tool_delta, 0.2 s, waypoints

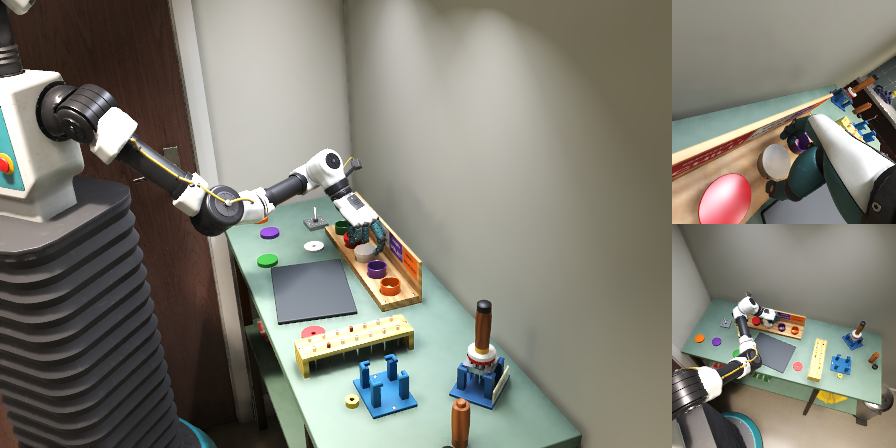R 27 811 1461, 0 100 0, 76 0 -65, 66, tips 15 6 124, 24 87 125, 7 87 125, -10 41 66, -22 39 60. Base. Camera 873, -3 46 89, 100 6 0

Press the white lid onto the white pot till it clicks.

R500500496500500500501t500499500i500500500r500500500l500500500 B500500500
